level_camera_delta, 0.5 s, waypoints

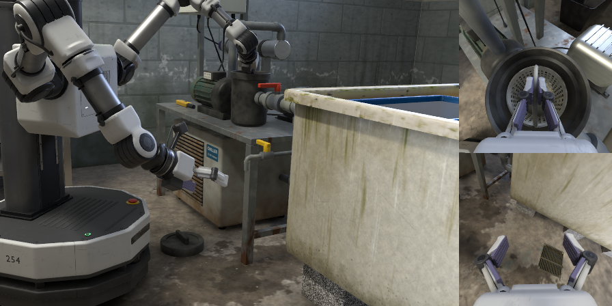R -34 343 1062, 69 51 52, 72 -36 -59, 96. L 90 160 1958, 13 61 78, 97 9 -23, 7. Camera 863, 1 24 97, 100 -4 0

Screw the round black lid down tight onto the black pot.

R500500500 L500500500500500500527
